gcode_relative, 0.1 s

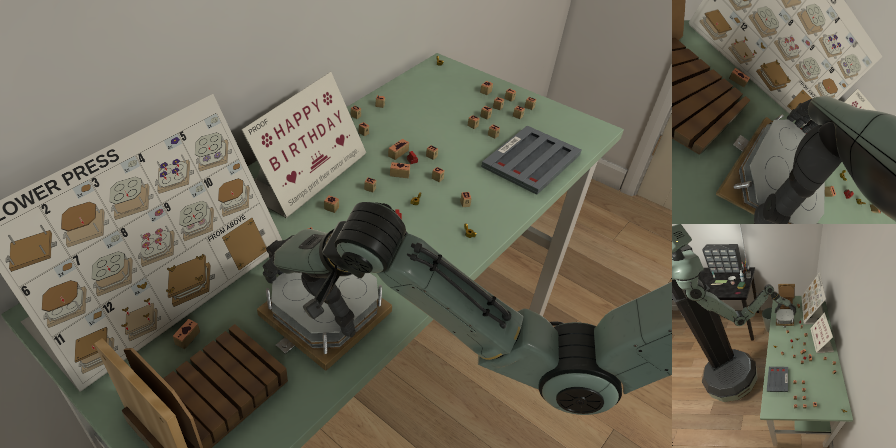R 262 595 61, 9 -6 -99, 65 76 1, 115, tips 19 -28 139, 28 136 143, 5 136 144, -15 134 141. Base. Camera -359 512 823, 72 4 -69, 5 -100 -1

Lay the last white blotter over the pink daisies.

G91 G1 X0.1 Y0.0 Z-6.2
